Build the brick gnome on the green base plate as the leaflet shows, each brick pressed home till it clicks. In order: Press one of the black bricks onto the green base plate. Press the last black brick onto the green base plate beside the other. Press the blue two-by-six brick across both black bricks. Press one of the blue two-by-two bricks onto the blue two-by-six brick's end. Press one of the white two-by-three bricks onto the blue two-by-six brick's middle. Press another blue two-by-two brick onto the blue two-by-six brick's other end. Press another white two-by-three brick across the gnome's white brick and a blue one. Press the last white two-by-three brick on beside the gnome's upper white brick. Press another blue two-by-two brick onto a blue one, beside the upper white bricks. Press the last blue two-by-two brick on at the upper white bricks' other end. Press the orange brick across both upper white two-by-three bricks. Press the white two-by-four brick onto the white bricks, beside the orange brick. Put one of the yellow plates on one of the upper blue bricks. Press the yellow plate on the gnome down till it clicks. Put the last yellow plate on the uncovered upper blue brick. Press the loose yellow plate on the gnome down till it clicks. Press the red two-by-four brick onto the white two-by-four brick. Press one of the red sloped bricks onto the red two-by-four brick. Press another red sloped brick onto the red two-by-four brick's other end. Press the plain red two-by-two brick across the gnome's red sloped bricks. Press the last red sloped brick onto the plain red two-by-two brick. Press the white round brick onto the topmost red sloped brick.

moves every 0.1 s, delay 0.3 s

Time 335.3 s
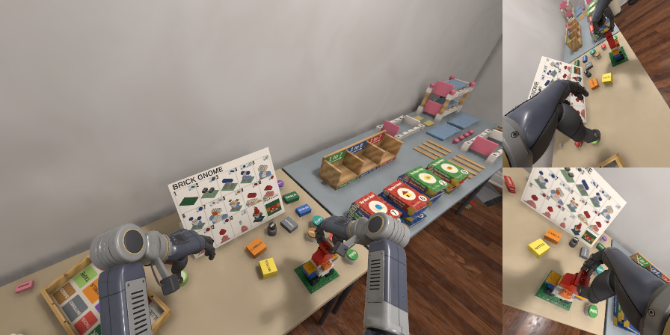C540 R559666356497600500451499587027t515526624i523568625m506568625r490542556l478542551e554635264 L466645328500600500433500426075t515498624i524408625m506408625r490459566l479460559e466632248

hold
Rt500516496r500501499
hold
hold
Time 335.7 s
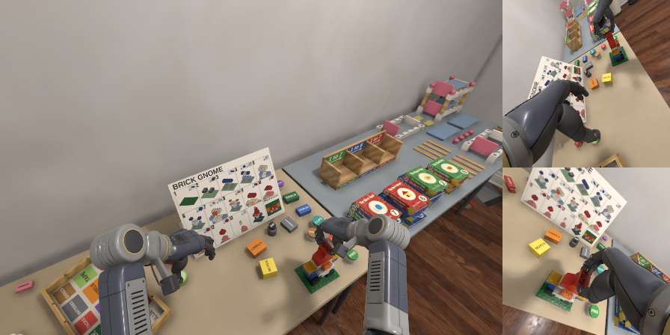C540 R559667356497600500452499587027t515526624i524568625m506568625r490542556l478542551e554635264 L466645328500600500433500426075t515498624i524408625m506408625r490459566l479460559e467632248

R499503499t502527491i498486495m500487495r500500501
R499505499t504538484i498480493m499482492
R500506498t504539483i498480493
R500508497499500500500m499482493r500500499
R500512497498500500500
R499513496i497480493
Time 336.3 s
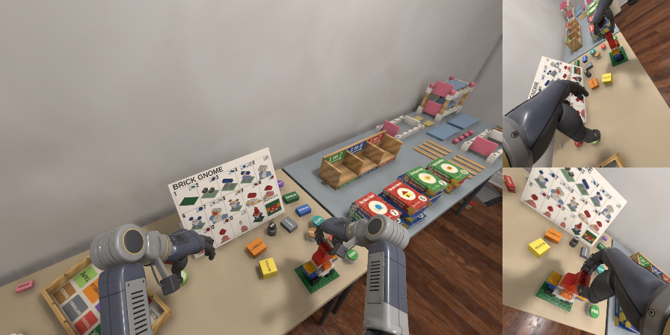C540 R559667356497600500452498587025t514526624i524567625m506567624r490543557l478542551e554635264 L466645328500600500433500426075t515498624i524408625m506408625r490459566l479460559e467632249

R499513495t505539483i497481494
hold
R499513496497499500500
hold
